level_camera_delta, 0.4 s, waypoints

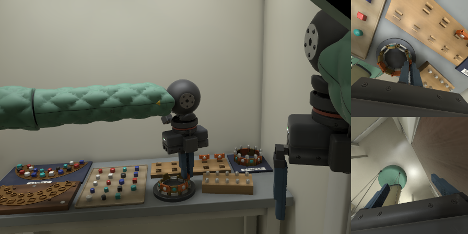R 180 238 332, 0 100 0, 97 0 -26, 110. L 9 391 752, 0 100 0, 94 0 35, 6. Base. Camera 1256, -2 30 95, 100 6 0

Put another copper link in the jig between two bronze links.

R500500500 L501508500500500500499 B500500500
